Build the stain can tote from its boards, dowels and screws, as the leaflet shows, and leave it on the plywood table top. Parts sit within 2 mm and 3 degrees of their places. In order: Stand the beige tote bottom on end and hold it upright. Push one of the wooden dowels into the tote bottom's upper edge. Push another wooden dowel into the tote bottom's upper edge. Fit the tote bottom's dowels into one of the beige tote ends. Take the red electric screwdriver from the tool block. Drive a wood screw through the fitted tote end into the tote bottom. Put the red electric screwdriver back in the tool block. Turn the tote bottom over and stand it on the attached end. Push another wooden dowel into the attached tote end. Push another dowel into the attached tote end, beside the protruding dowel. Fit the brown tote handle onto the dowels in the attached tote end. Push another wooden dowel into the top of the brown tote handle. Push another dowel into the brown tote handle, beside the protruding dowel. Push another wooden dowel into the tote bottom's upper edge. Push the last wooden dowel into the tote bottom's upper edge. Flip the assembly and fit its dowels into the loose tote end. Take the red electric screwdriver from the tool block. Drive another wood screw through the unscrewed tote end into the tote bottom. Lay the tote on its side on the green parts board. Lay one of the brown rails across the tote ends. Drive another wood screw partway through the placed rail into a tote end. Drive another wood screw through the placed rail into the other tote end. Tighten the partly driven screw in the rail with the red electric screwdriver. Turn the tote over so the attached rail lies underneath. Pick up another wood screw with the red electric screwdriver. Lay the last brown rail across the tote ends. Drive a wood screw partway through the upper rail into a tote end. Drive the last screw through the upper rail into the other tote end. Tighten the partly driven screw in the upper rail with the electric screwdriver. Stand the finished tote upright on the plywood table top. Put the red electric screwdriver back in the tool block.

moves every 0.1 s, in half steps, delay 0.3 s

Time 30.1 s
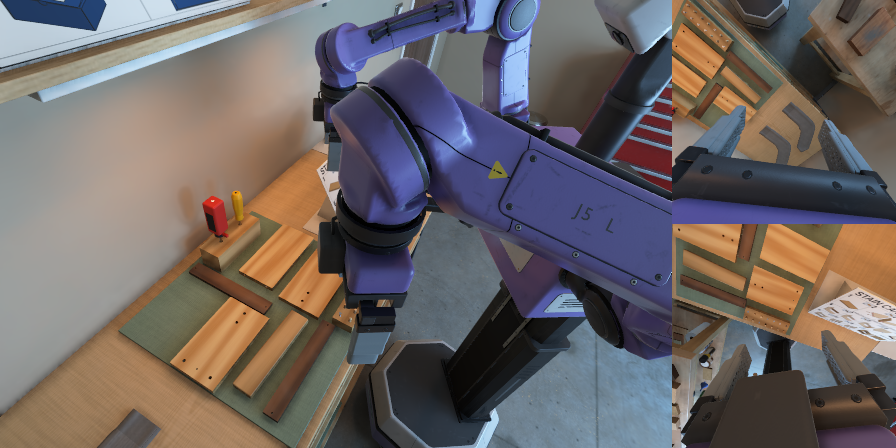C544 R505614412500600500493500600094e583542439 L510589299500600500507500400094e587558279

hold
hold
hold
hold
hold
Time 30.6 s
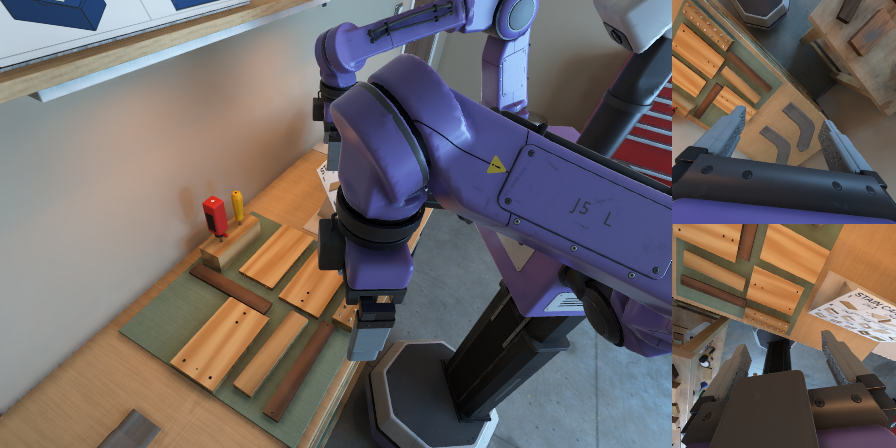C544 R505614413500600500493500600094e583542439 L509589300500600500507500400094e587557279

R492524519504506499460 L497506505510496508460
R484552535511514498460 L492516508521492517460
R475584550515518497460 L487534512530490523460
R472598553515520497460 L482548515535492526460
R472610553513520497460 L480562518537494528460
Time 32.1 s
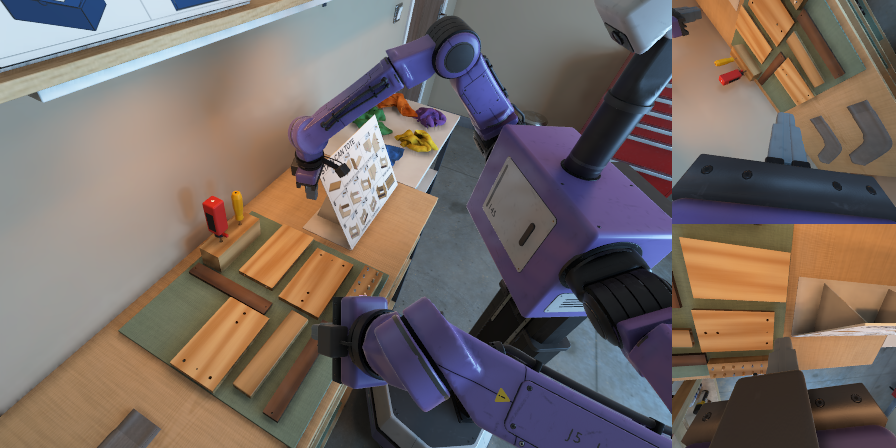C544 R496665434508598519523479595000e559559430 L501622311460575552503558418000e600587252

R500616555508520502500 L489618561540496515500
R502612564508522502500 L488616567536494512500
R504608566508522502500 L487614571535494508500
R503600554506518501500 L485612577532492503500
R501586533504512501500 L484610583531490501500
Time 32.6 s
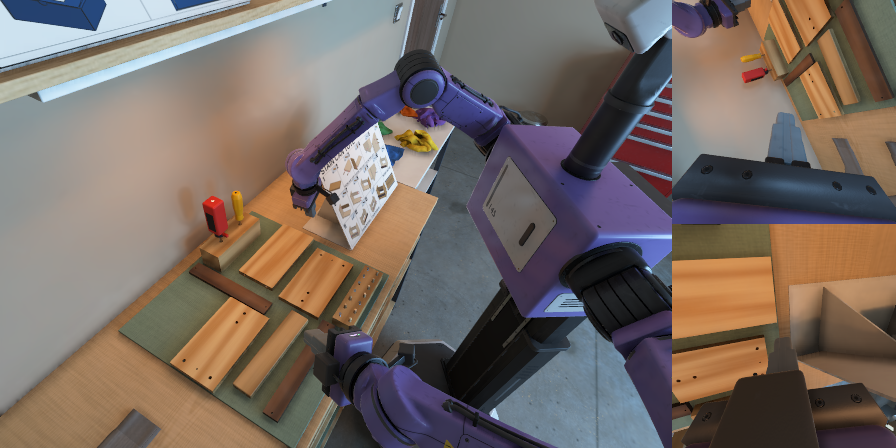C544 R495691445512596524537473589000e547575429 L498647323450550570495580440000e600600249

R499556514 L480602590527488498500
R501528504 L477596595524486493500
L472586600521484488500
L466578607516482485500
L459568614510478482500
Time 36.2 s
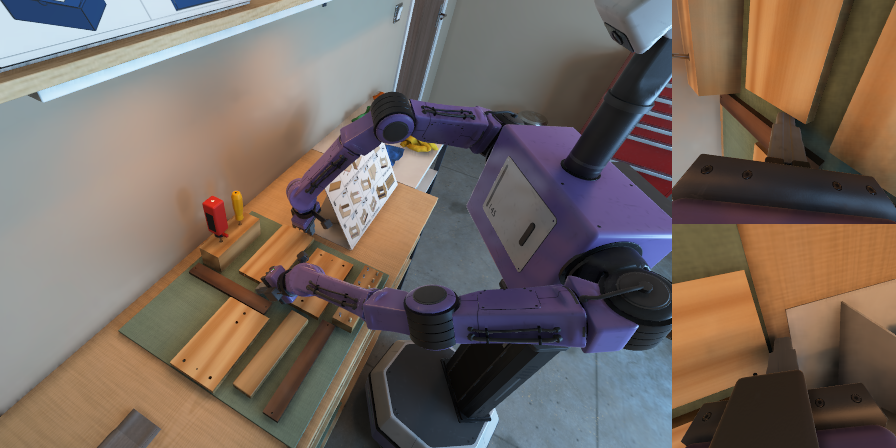C544 R496718454514596526546470583000e538599432 L462718395438571535562571466000e551638329

R487496475
R487490477
R489474483
R492456488
R492436488
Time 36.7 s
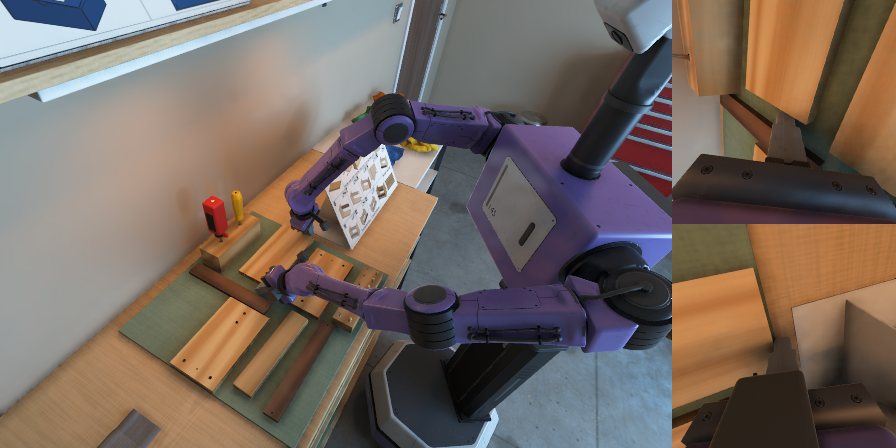C544 R494718451514595526546470583000e538600431 L462718395438571535562571466000e551638329

R493426486 L505500507500502500500
R490420481
R490422481
R491444484 L507498508
hold
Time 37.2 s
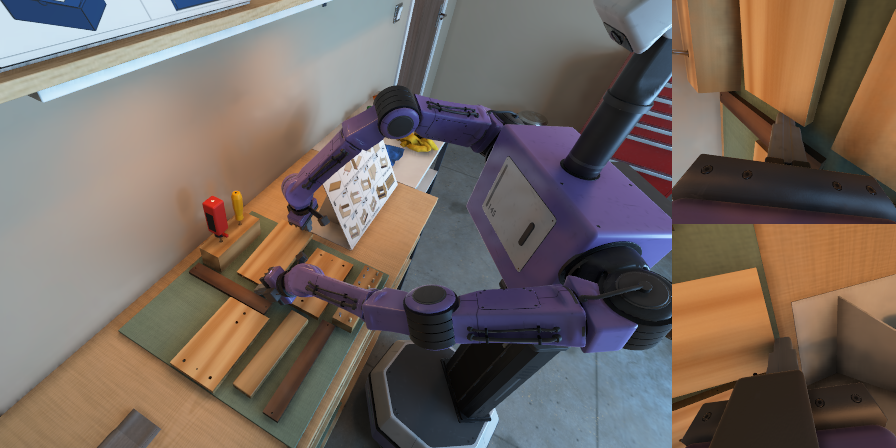C544 R493709449515595527546470583000e540593429 L461718394438571534562571466000e551638329

hold
hold
hold
R493474486495500503500
R487448477490500506500
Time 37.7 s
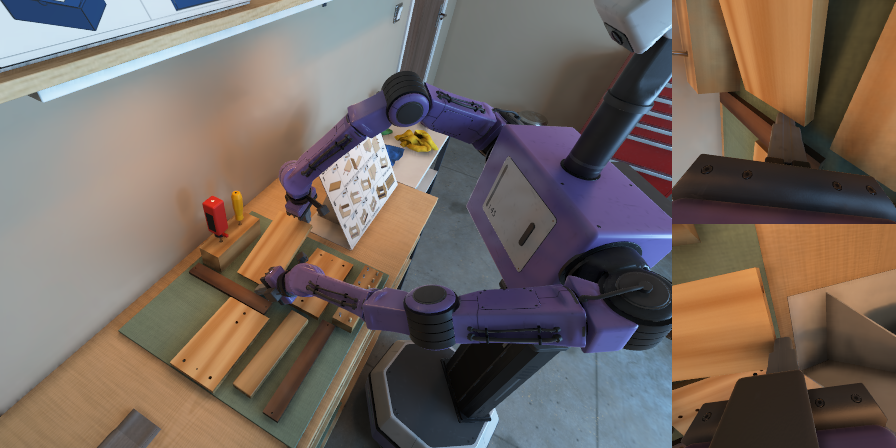C544 R492699447515595527546470583000e542586428 L461718394438571534562571465000e551638329

R481426465486502507500
R480424459484502509500
R477426454484500509500
R472430451483500511500
R469434446484500509500 L504498509
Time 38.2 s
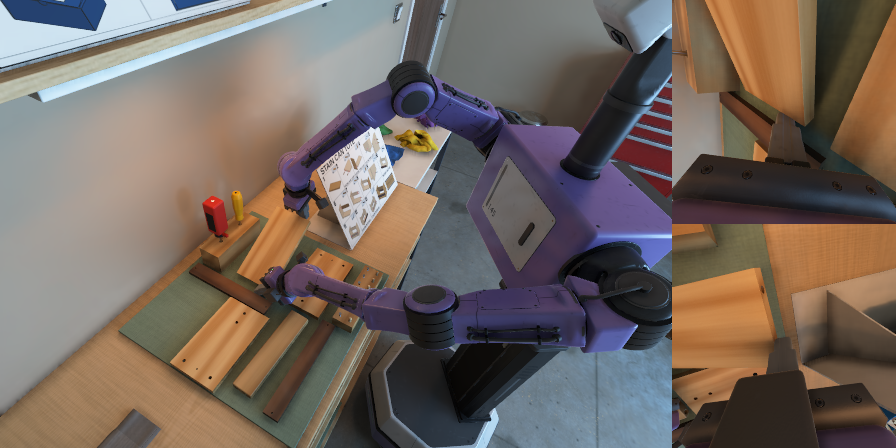C544 R490690444512597522547475584000e544581429 L461718394438571534562571465000e551638329

R468440442482500508500
R465446437482500508500
R463452435481502510500
R462458430483502511500
R460464428484502509500
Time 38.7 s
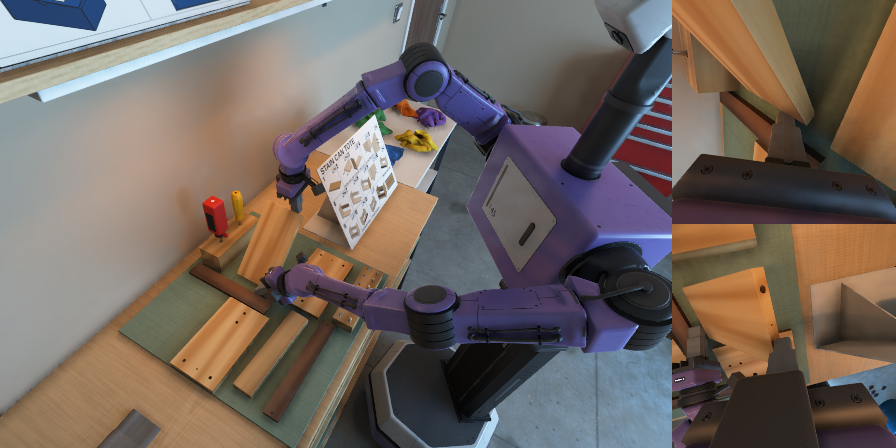C544 R484675433506599511548487587000e548572430 L461718394438571533562571465000e551638329

R458470428489500506500
R460478430 L507498506
R461486434 L515482495
R467492437 L525462481500502500500
R467498444 L532444466495504505500
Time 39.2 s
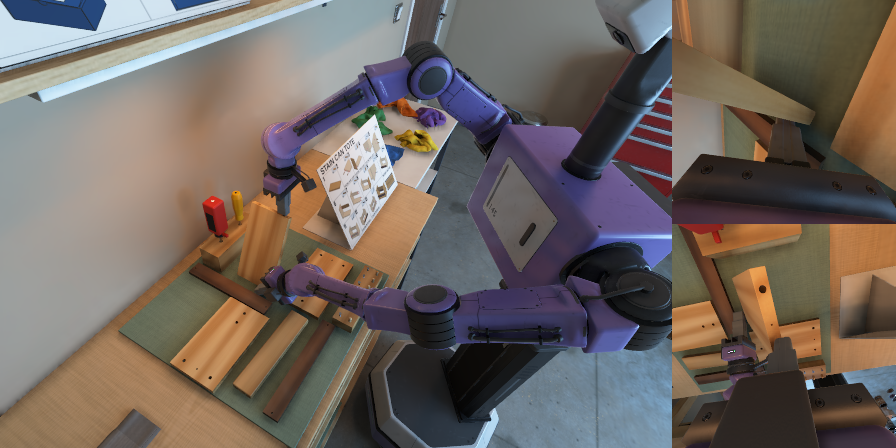C544 R476666419501600501549499587000e549571430 L461718394438571534562571465000e551638329

R470502449500500502500 L532438458489508514500
R471504453 L531440460483512523500e494458415
R476506460 L528446465478514528500
R483508474 L524452475475516531500
L521454480474516533500
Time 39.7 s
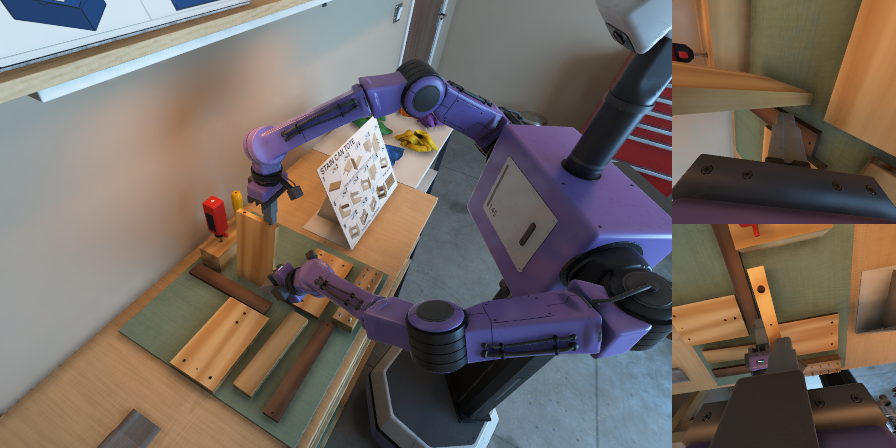C544 R470662407500600500549500587000e546578425 L467708389435569533557572461000e548630316

R496510499 L519458486474516533500
L518460492474516533500
L515464495474516533500
L513468499474516533500
L510470500474516533500
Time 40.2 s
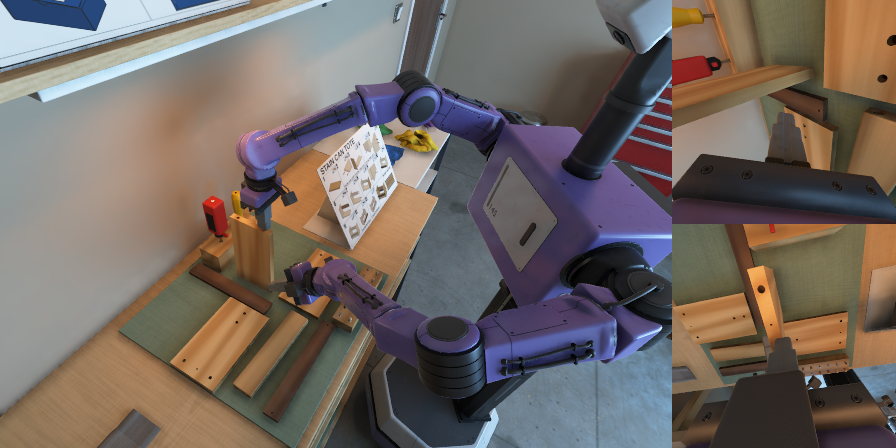C544 R467662402500600500549500587000e544583423 L473698383424558530533574442000e548623304

L509470506474516533500
L508472508474516533500
L508476512472516533500
L503478513472516533500
L503480515474516533500e495496521
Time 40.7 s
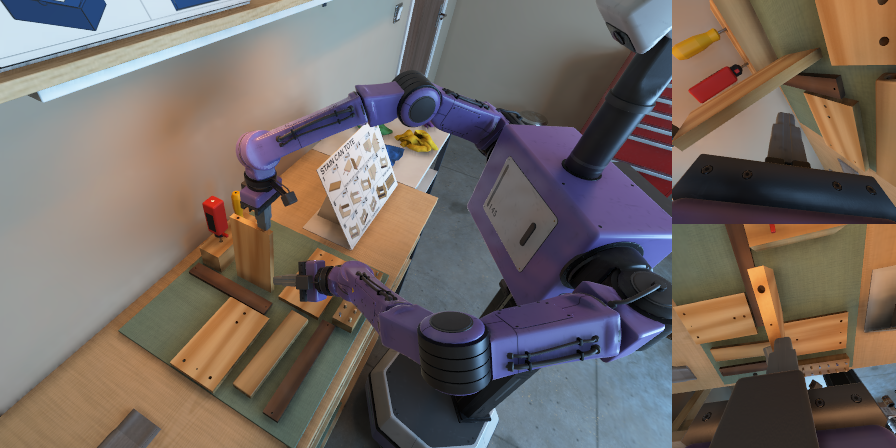C544 R467662402500600500548500587000e544583423 L476690383415543530507566425000e547618303

L501484516474516533500e498502518
L498486518474516533500
L496488520474516533500
L497492522474516533500
L493496521474516533500
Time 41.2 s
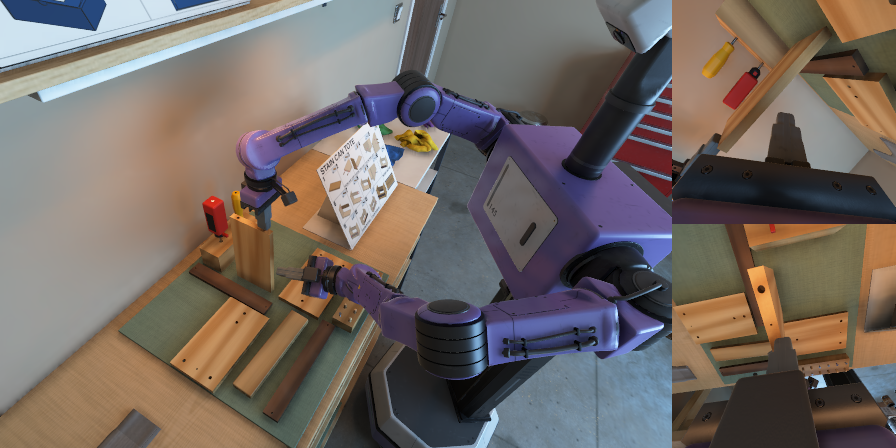C544 R467662402500600499548500587000e544583423 L477685386410527533483548414000e546616307

L493498523474516533500
L489502522474516533500
L489504520474516533500
L490506516475514531500
L491506512478512528500
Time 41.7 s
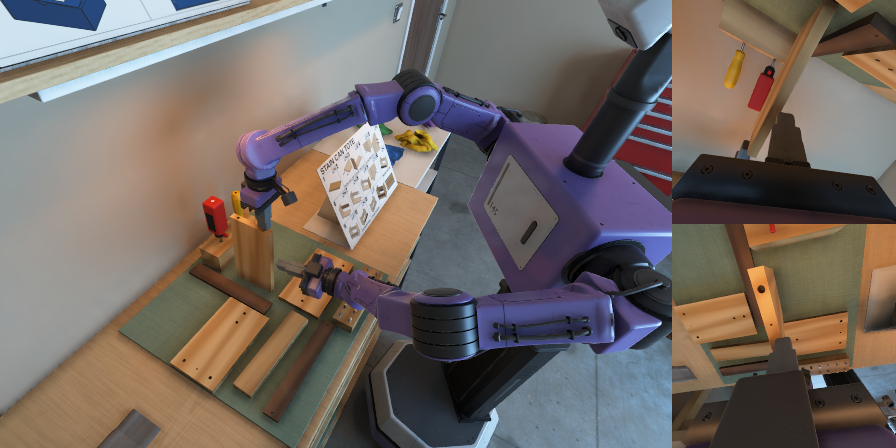C544 R467662402500600499548500587000e544582423 L476684391409511541462524410000e546617313

L494504507486508519500
hold
hold
hold
hold
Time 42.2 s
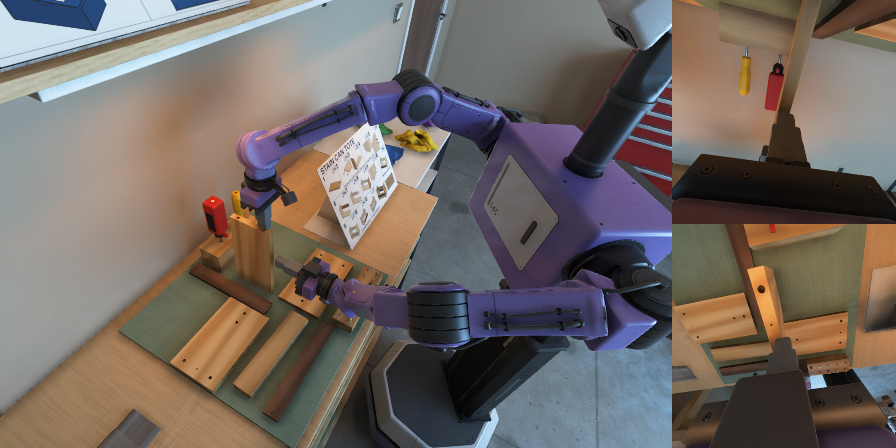C544 R467662402500600499548500587000e544582423 L475684394412500548452500412000e546620319

hold
L496504501
L494504501
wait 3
L498502500500500500540
L498502500500500500540
L498502500500500498540
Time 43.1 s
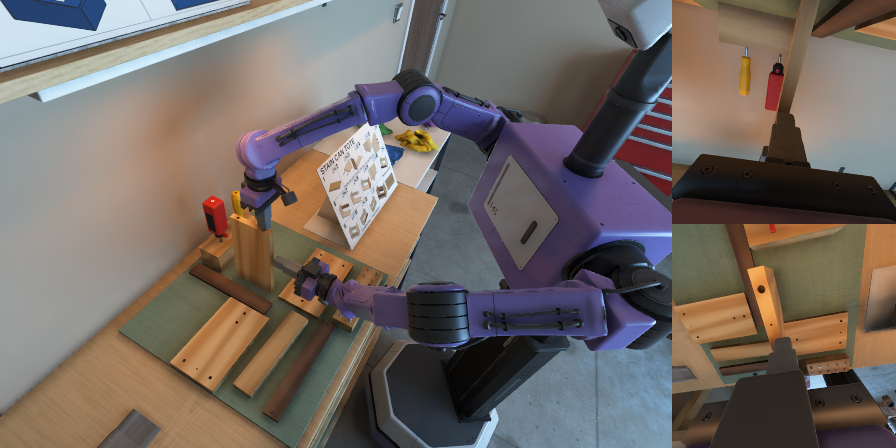C544 R467662402500600499548500587000e544582423 L474685394412500548452500412000e546620320

L498502502500500498513
L495500503
L481500514
L462500526500498500500
L445502535
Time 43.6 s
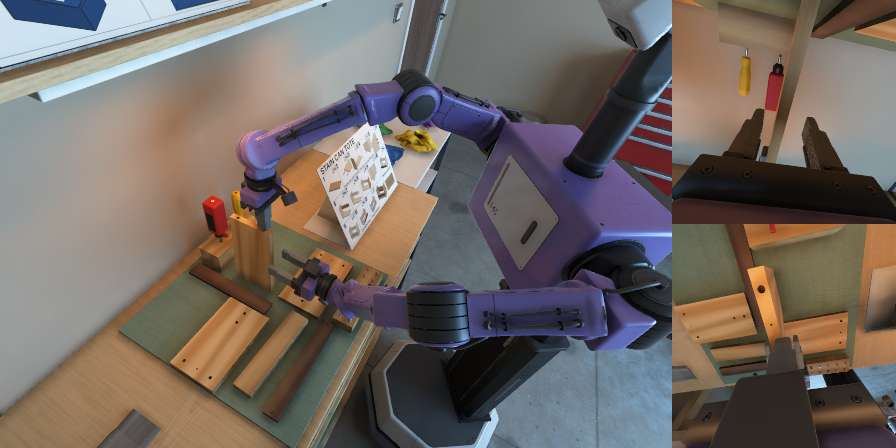C544 R467662402500600499548500587000e544582423 L475685394413500548452500413050e546620319

L439502538
L437502535
L442502532
L458502522
hold
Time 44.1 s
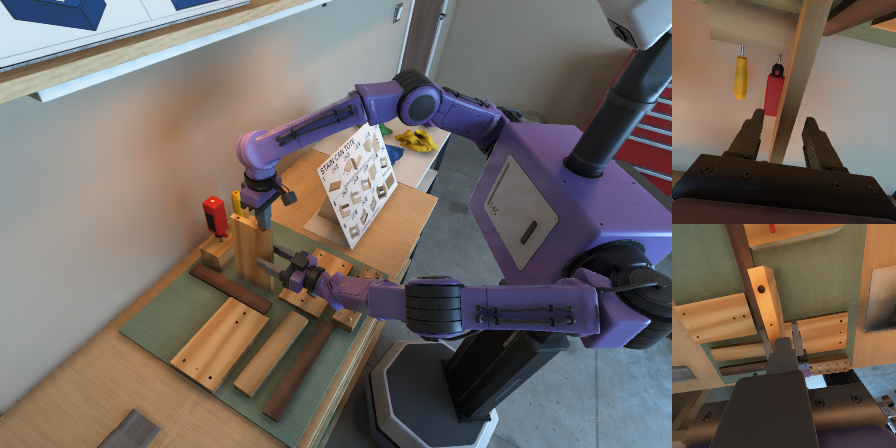C544 R467662402500600499548500587000e544582423 L465684400412499548452500412050e547624325

hold
hold
L498502502498500500460
L498502502500500500460
L498502502500500500460
hold
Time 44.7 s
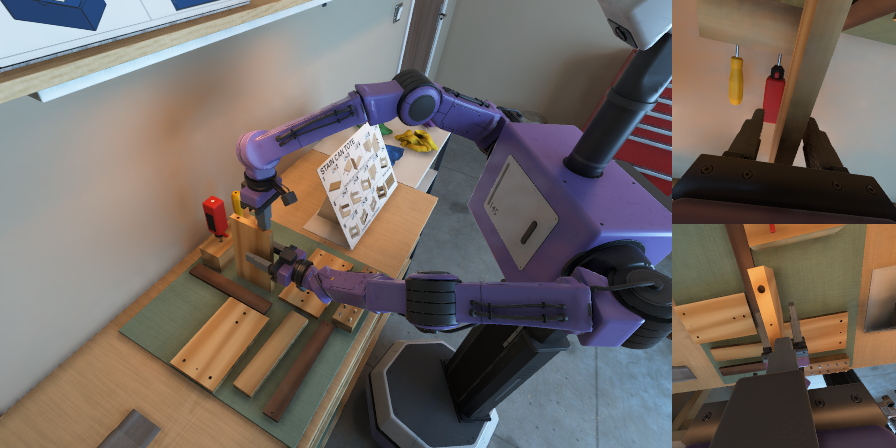C544 R467662402500600499548500587000e544582423 L459684403412500548452500412050e549628331

hold
hold
Re496502507
Re493504525
Re489506541
Re485512548
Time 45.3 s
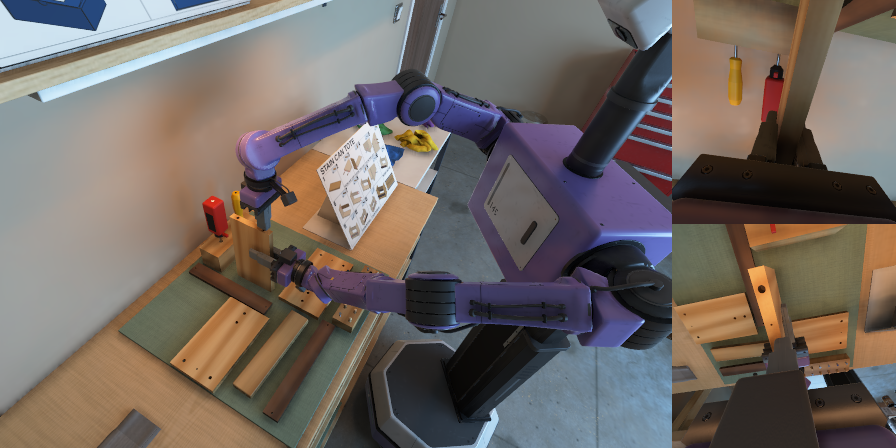C544 R467662402500600499549501587000e544582423 L459684403412500547453499412020e549628331

Re485516550
Re485522550
Re485526548
Re487530548
Re486536546
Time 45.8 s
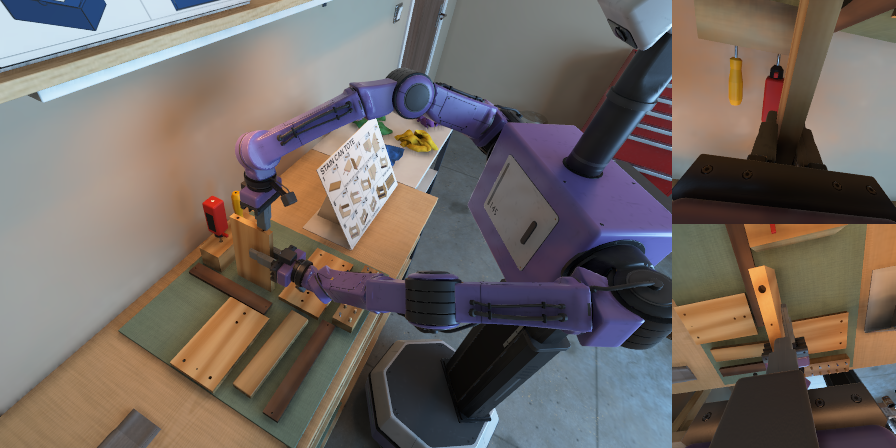C544 R467662402500600500549500587000e542583430 L459684403412500548452499412020e549628331

Re487540542
Re488544538
Re491540531
hold
hold
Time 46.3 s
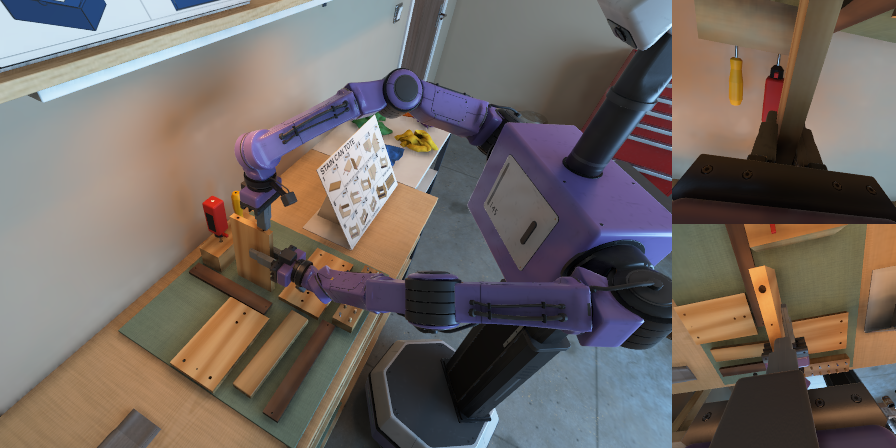C544 R467662402500600500548500587000e539589440 L459684403412500548452499412020e549628331

hold
R500504502500500500521
R505478503502498498500
R516454501
R552456505502492498500e518454551
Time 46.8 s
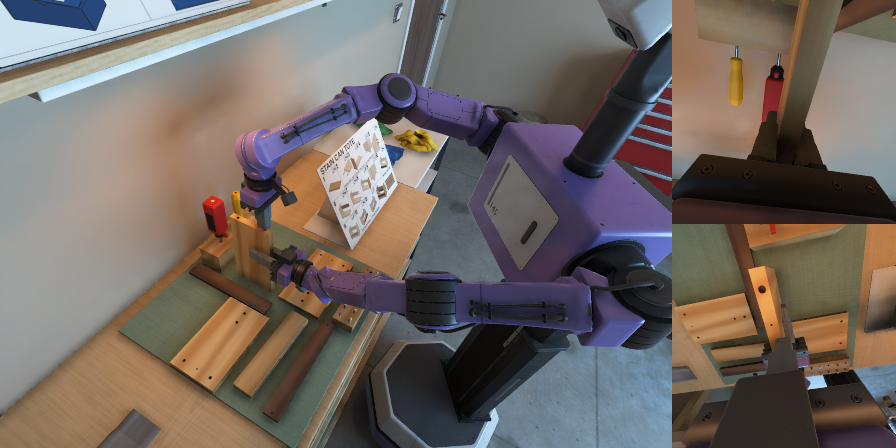C544 R467662402500600500549501587000e538594444 L459684403412500548452499412020e549628331

R590486509500490500500e526450586
R614520511500486500500e532458597
R620540512500488500500e533468585 L500498500
R619550509500488498500e529480572 L502470500500502500500
R619556507500488498500e526488561 L506440499500508500500
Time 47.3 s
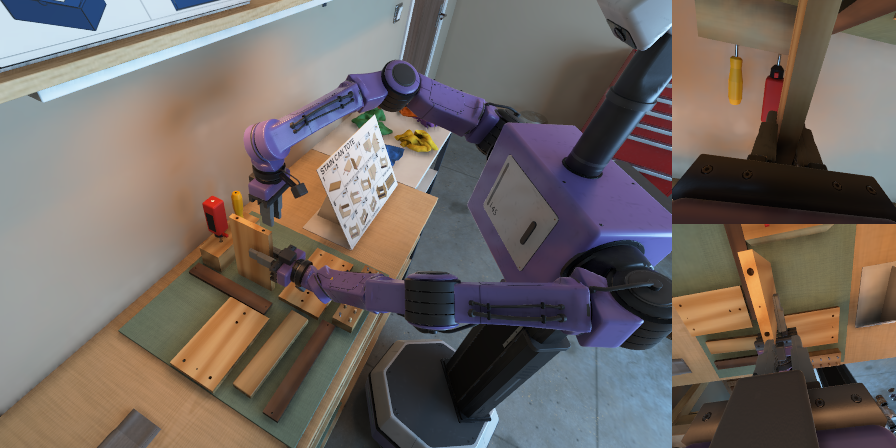C544 R474657403500600501545499589021e541587452 L459684403412500548452500412020e549628331

R619558507498488498500e523494554 L522422494500520500500
R620558506498490498500e521500545 L546426494500534500500
R617560507500490498500e516504538 L568444488502542502500
R615562507500490498500e514506532 L579458486502546502500e494442431
R613566508500490498500e509508524 L583474483502546502500
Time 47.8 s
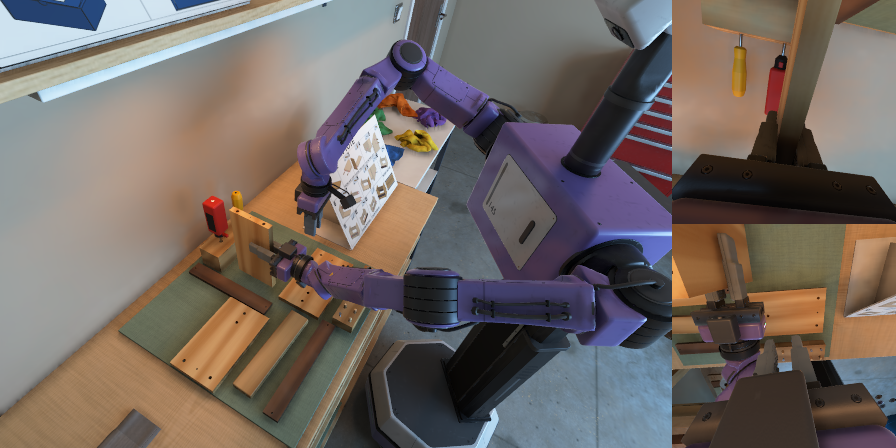C544 R500667405499600501537500593021e547582468 L460677403414501551449500414020e547620327

R611568508500490498500e504512519 L587482484500546502500
R609570507500490498500e498518510 L591488485500546502500
R607574507500488500500e493522505 L592492483500548502500
R599580507498488500500e487530495 L590496483502548502500
R589588507500490500500e478538487 L588502480502548502500
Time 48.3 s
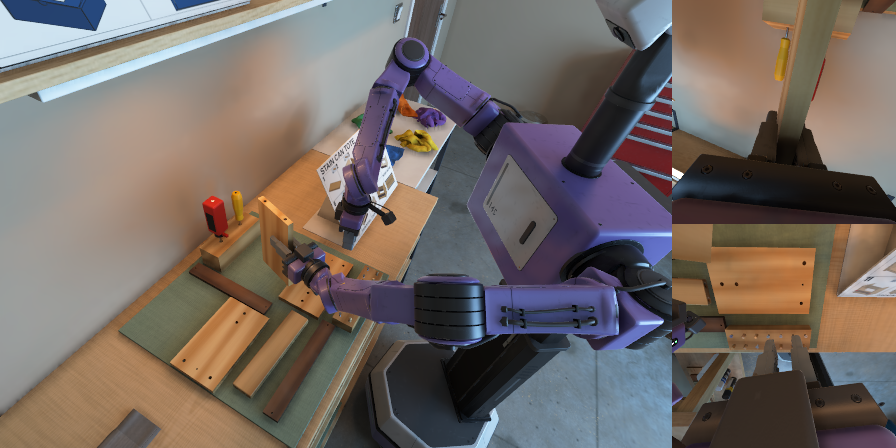C544 R524681407500600501530499595021e550583474 L476669401435500576424500435020e545607313

R563592503500492498500e473550476 L586514482502546500500
R538590502500494500500e473554476 L578526482502544500500
R514562501e483538486 L558540488500536500500
L536550494500526502500
R500508500 L517554498500516502500
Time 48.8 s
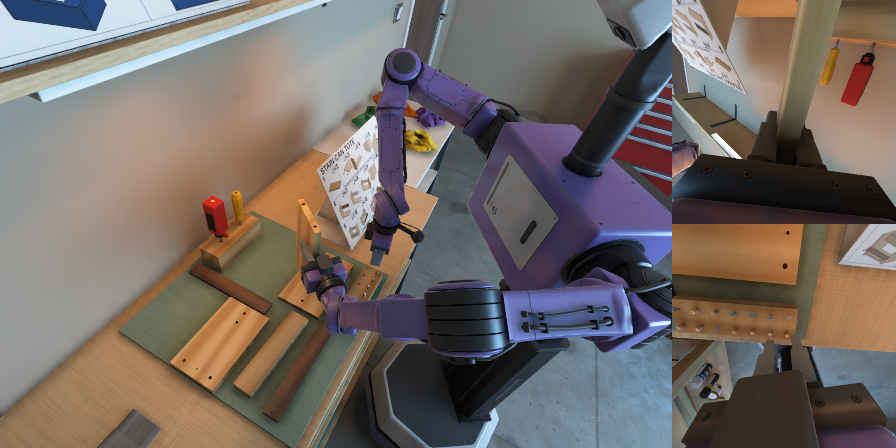C544 R545699408500600501523499597021e546590473 L496669397465500594406499465020e547602306

L506548499
L502532500
hold
hold
hold
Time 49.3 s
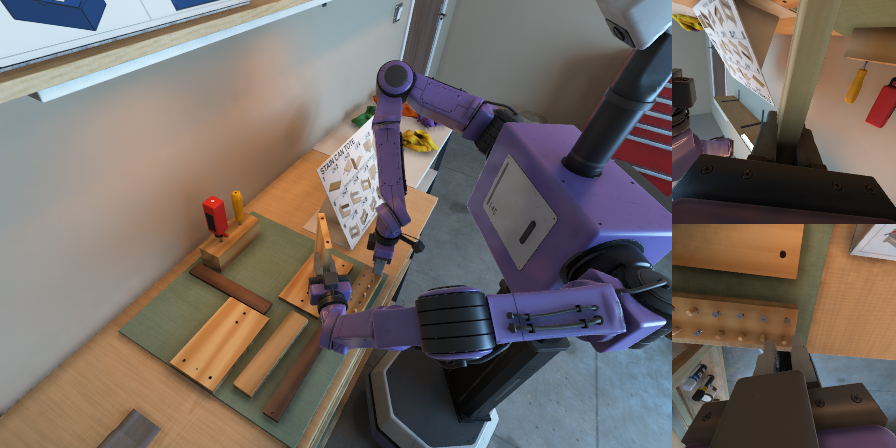C544 R547707408500600501521500598021e544595471 L504679396483500599401499483020e546609309

hold
hold
hold
hold
R498500502
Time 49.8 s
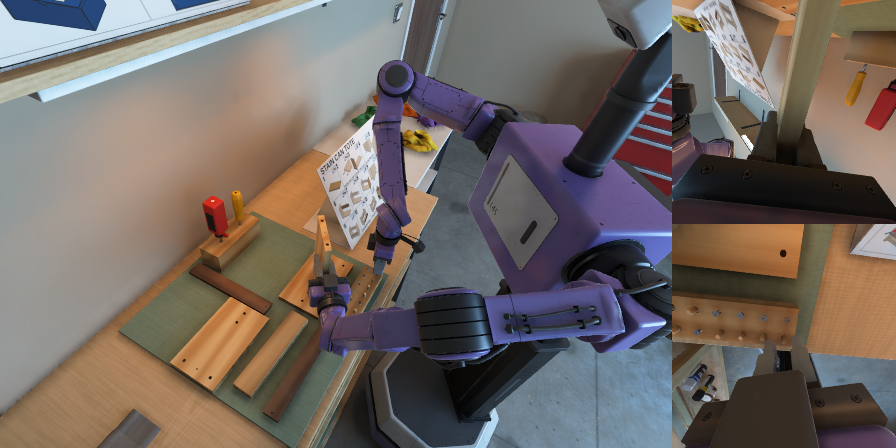C544 R547707408500600501521500598021e544595470 L504680396483499599401499483020e546610309

hold
hold
R498500500
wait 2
R502510498
R504522499
R504530499
R502530500
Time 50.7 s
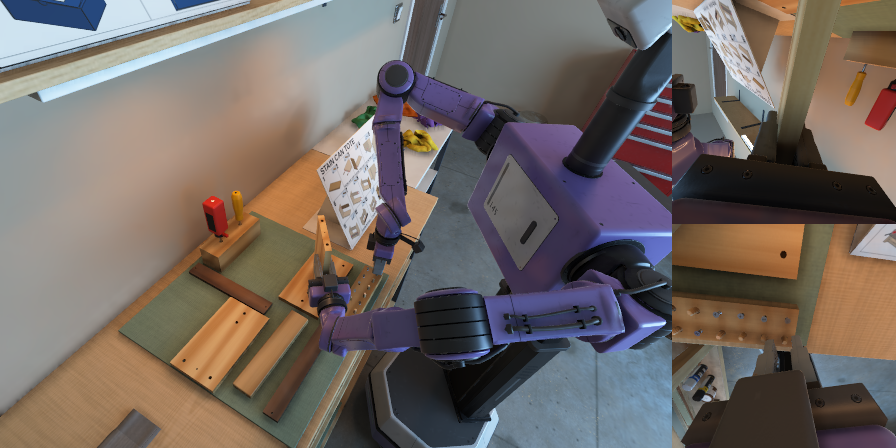C544 R546706408500600501521500598021e544595471 L504680396483499599401499483020e546610309

R500520500
hold
hold
hold
R498500502500500500479
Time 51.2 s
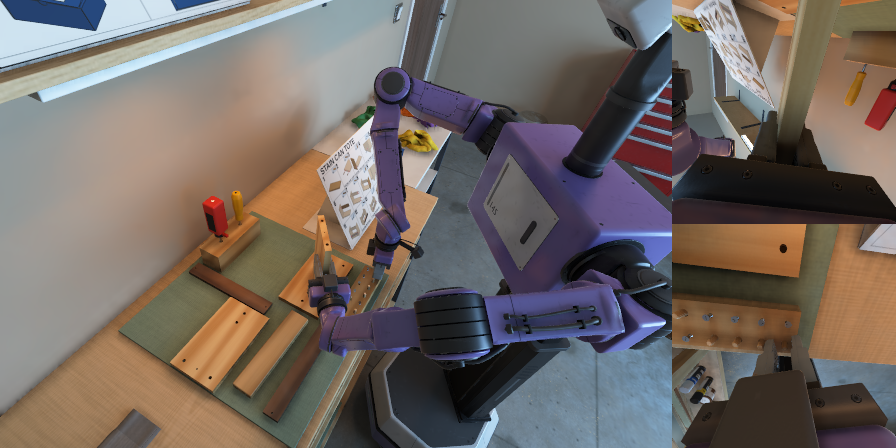C544 R547712408500600501521499598021e543599468 L504680396483499599401499483020e546610309

hold
hold
hold
R500500500
hold
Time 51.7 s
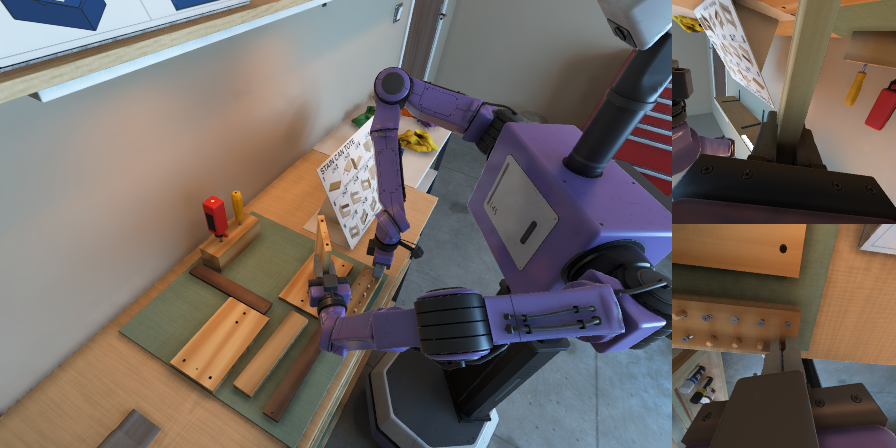C544 R547712408500600501521500598006e543599468 L504680396483499599401499483020e546610309

hold
hold
R498476500e507488514
R496448499
R489418495
R480404489
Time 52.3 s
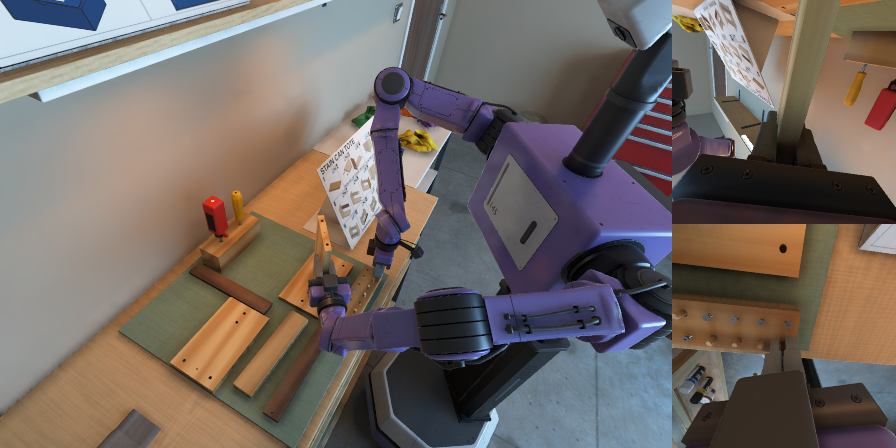C544 R547712408500600501521499598006e543599468 L504680396483499599401499483020e546610309

R465394482500500498500e526436514
R452392475e523442507
R441392469e520450502
R435394468e516454493
R434394465e513460488
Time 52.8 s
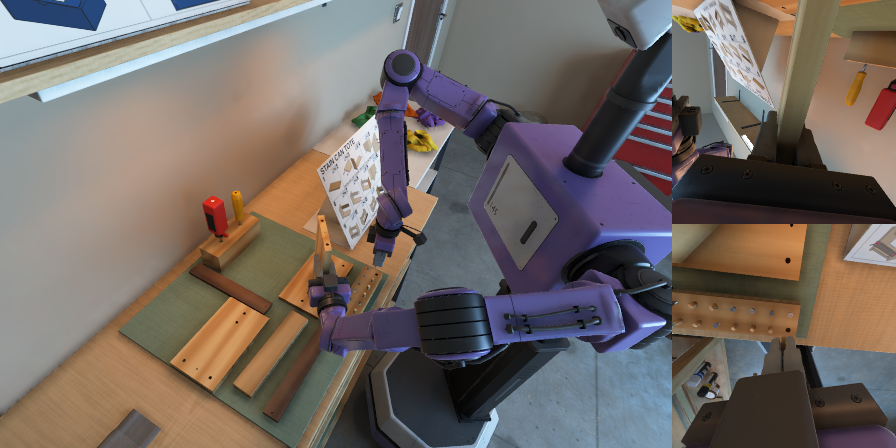C544 R544695407499600500521500598006e547588472 L504680396483499599401498483020e546610309

R432396465e510462484
R430398464e507466477
R428400464e504468470
R428402462e501472466
R426402462e496476460
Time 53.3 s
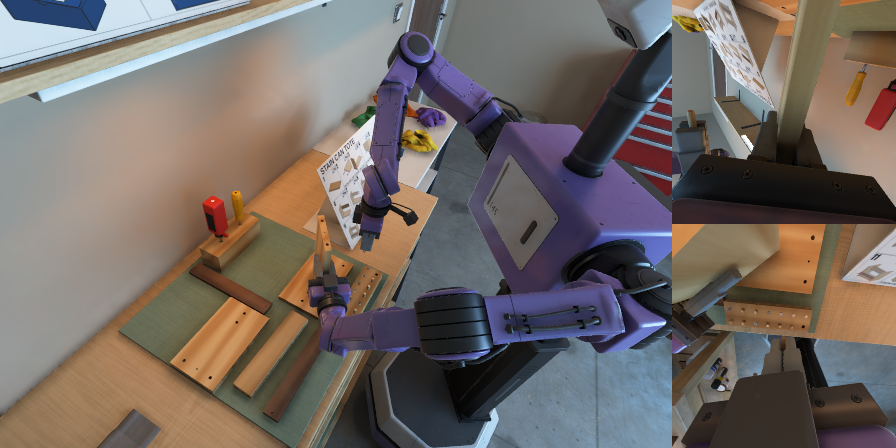C544 R531672400500600500521500598006e550578471 L504680396483499599401499483020e546610309

R423406459e494480454
R421418460e489486446
R432460465e484502451
R448502474
R470522487
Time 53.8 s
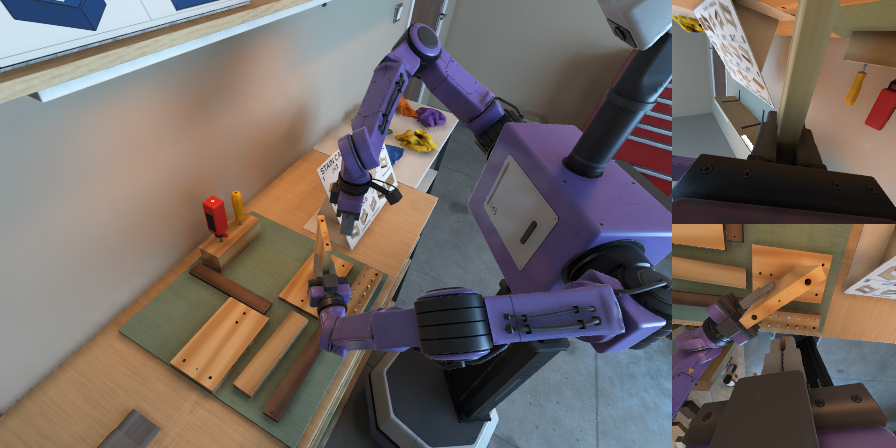C544 R515650391500600500521499598006e551572464 L504680396483499599401499483020e546610309

R487518495
hold
hold
hold
R500510500
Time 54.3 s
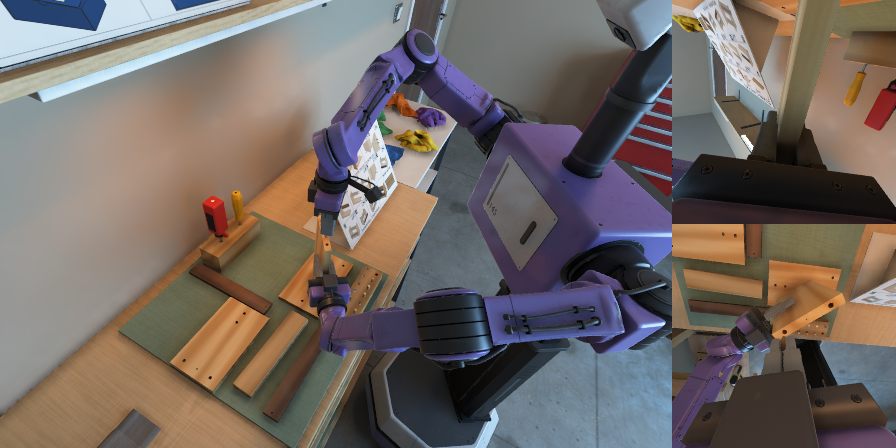C544 R505647386501600500521499598006e547574456 L504680396483499599401499483020e546610309

R502518500
R504526501
R504526501
R504526501
R502522500
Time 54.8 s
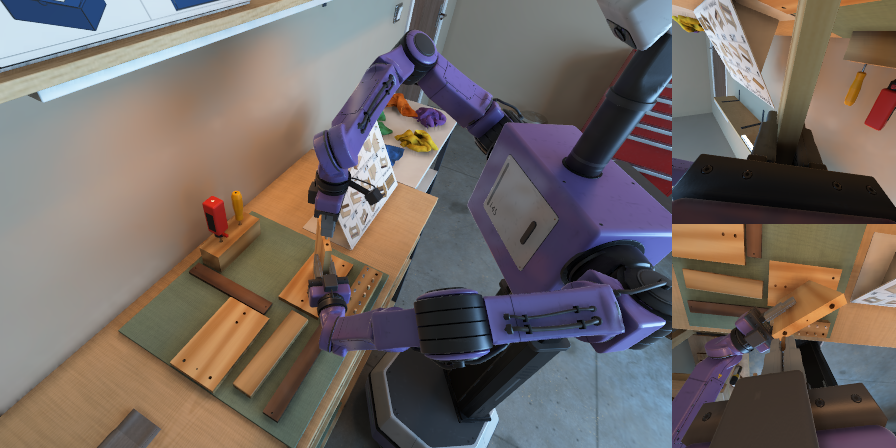C544 R506649386500600500521499598006e547574456 L504680396483499599401499483020e546610309

R500518500 L500506500
R498514502
R498512502
R498512502 L500506500
R498512502
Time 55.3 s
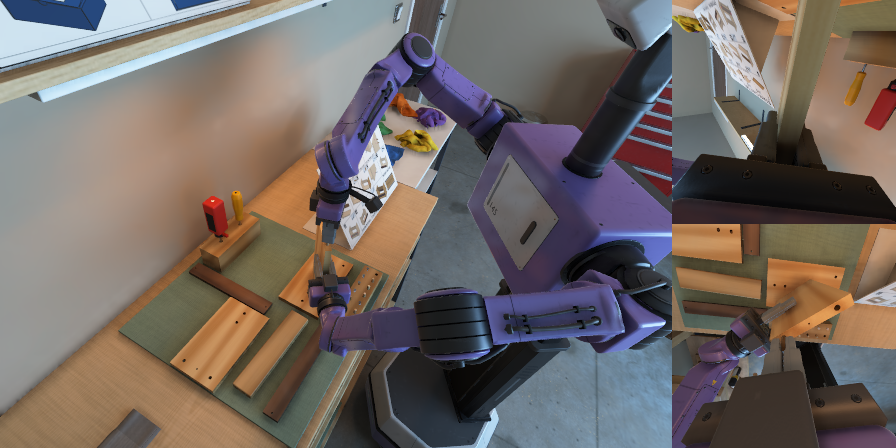C544 R506654386500600500521500598006e546576456 L504680396483500599401499483020e546610309

hold
hold
hold
R500508500500500498510
hold
hold
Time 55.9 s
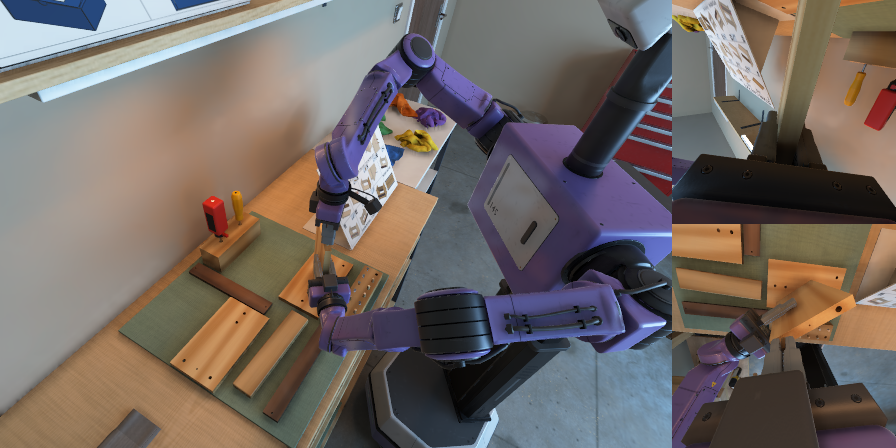C544 R506654386500600500521500598006e546576456 L504680396483499599401499483020e546611310

hold
R500494500
R500486500e501498504
R500478500e503496505
R498474502e505492505
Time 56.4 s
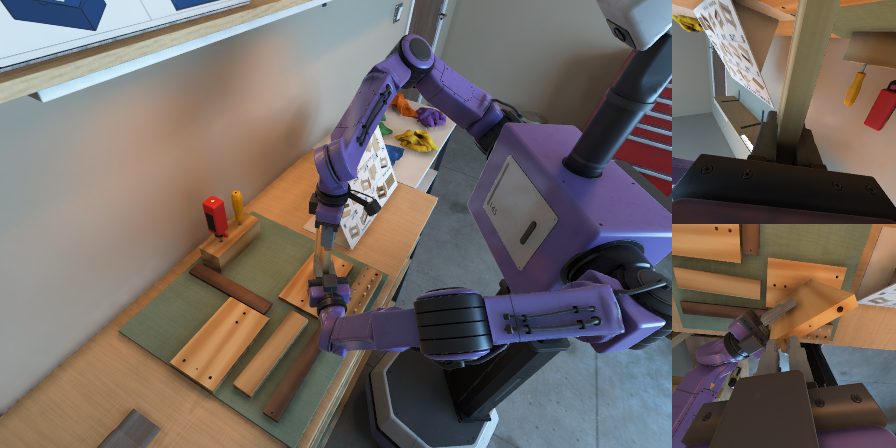C544 R506655386501600500521500598016e546576456 L504680396483500599401499483020e546610309

R498478502e505492503
R498484502
hold
hold
hold
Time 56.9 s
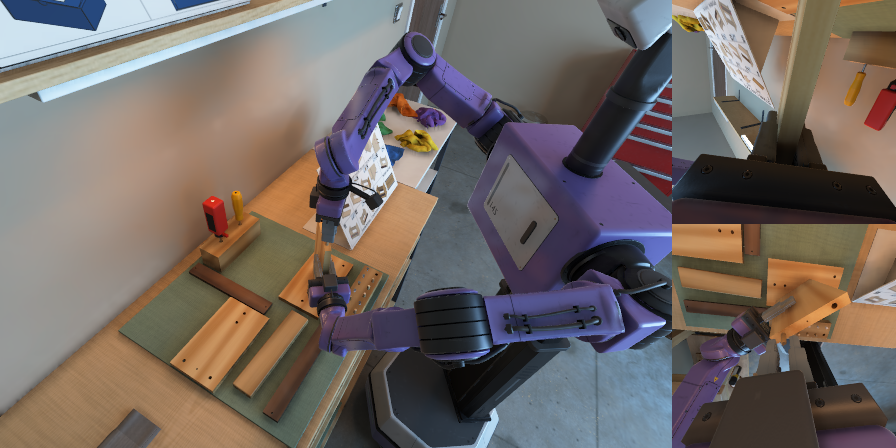C544 R507651386501600500521500598016e547575456 L504680396483500599401499483020e546610309

R498502500500500500484
hold
hold
hold
hold
R500508502
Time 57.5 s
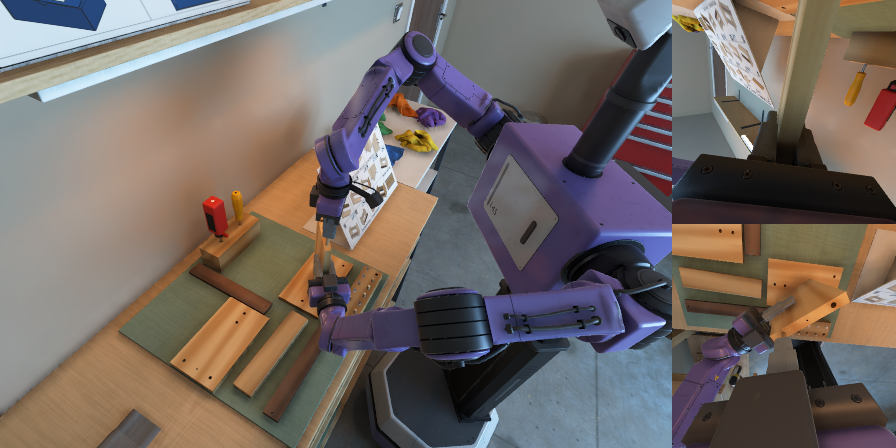C544 R506650386501600500521500598000e547575456 L504680396483500599401499483020e546610309

R500514502
R498522502
R496524499
R496526499 L500506500
R498528500 L500506500
R496532501
R496536501 L498508500
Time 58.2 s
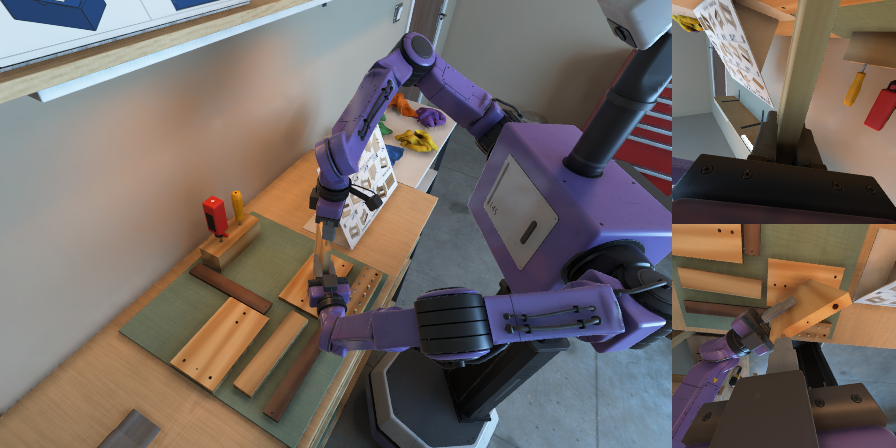C544 R506652386500600500521500598000e546575456 L504680396483500599401499483020e546610310

R496538501
R496538501
R494538501 L498508500
R494540501
Re490520500
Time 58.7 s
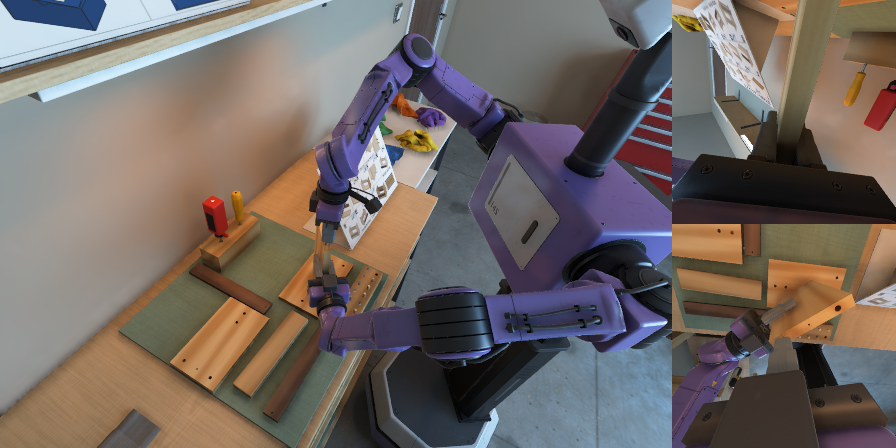C544 R506654386500600500521500598000e546576456 L504680396483499599401499483020e546611310

hold
L498508502
hold
hold
hold
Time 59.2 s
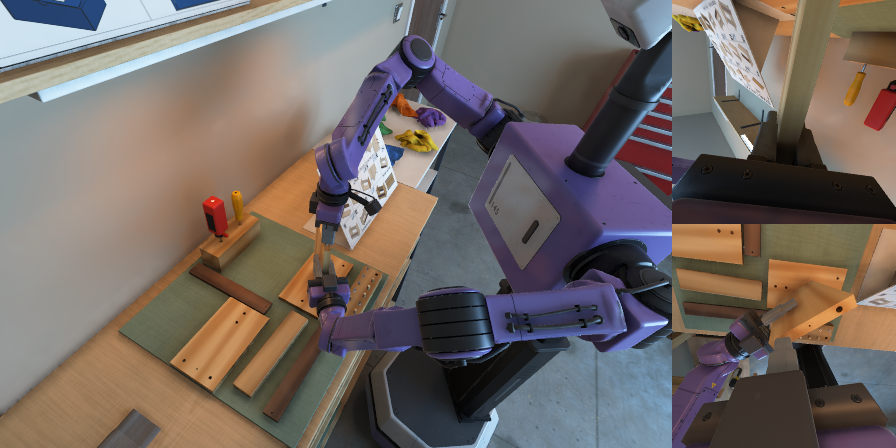C544 R506655386499600500521500598000e546577456 L504680395483499599401499483020e546611310

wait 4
R494542501
R494546501 L496508501
R494546501
R492504498500500498510 L494504499500500500500
R492502500500500498505
L494504501
R496502499
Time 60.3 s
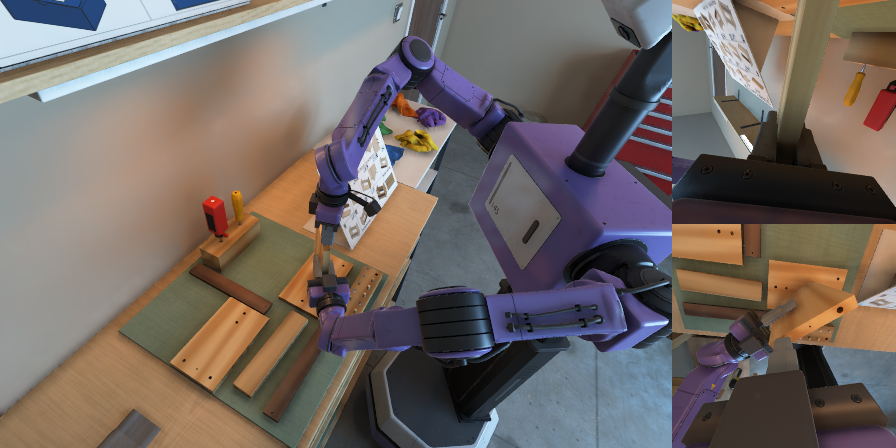C544 R506656386499600500521500598000e545577456 L504680395483499599401499483020e546611310

hold
hold
R504506501 L502506498499500504500
R508510502 L504510499499500506500
R508514502
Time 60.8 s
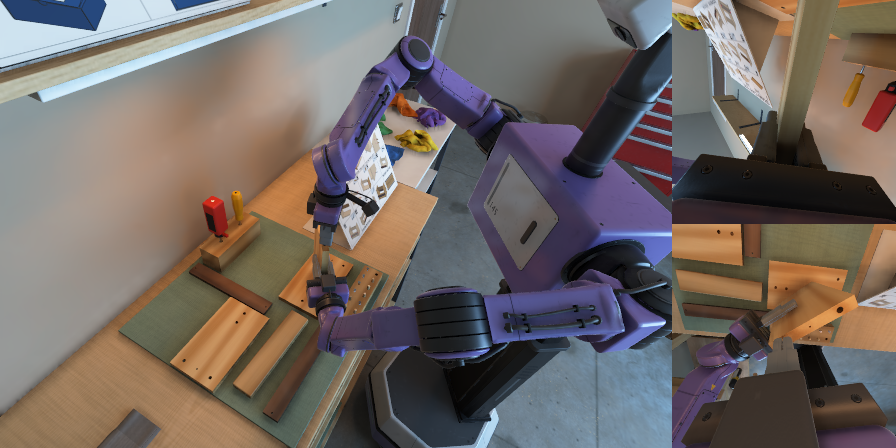C544 R505656386500600500521500598000e546577455 L503681395483500599401500483020e546611310

R504518501500498500500 L502510498
R498520500 L498510498500500502500
hold
hold
hold
